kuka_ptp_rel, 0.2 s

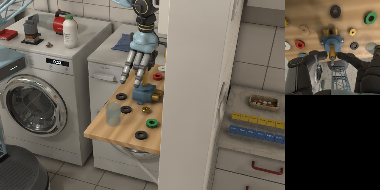R joints -41 47 -47 66 33 79 86, 835 231 1089, 0 -1 -100, 3 -100 1, 28, tips 0 -27 158, 30 124 157, 0 25 160, -30 122 159. Torso joints 460. Base. Camera 1459 -909 1799, -41 74 -53, 87 50 2

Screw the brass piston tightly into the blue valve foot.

PTP_REL {A1 1.63, A2 -1.05, A3 3.56, A4 -0.11, A5 -2.58, A6 -0.71, A7 -18.10}
GRIP(27.6)
